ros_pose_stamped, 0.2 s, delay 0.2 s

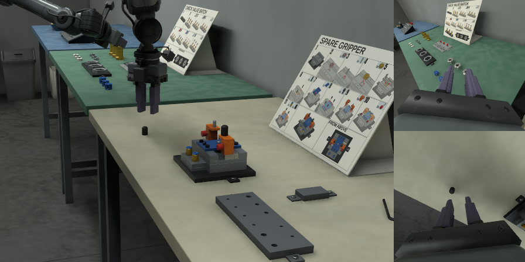R 462 -49 81, 0 0 -100, 69 -72 0, 29. L 496 477 191, 57 73 -38, 66 -68 -32, 29. Base. Camera 91 -1489 455, 32 90 -28, 94 -33 2
right_pose: {position: {x: 0.4624, y: -0.0489, z: 0.0815}, orientation: {x: 0.927, y: 0.374, z: 0.000, w: 0.002}}
right_gripper: {position: 0.0291}
left_pose: {position: {x: 0.4963, y: 0.4768, z: 0.1906}, orientation: {x: -0.799, y: -0.227, z: -0.451, w: 0.326}}
left_gripper: {position: 0.0288}
base: {forward: 0.0000, left: 0.0000, turn_left: 0.000}

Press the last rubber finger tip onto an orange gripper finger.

right_pose: {position: {x: 0.4561, y: -0.0280, z: 0.0484}, orientation: {x: 0.924, y: 0.384, z: 0.000, w: 0.002}}
left_pose: {position: {x: 0.4963, y: 0.4766, z: 0.1904}, orientation: {x: -0.799, y: -0.227, z: -0.451, w: 0.326}}
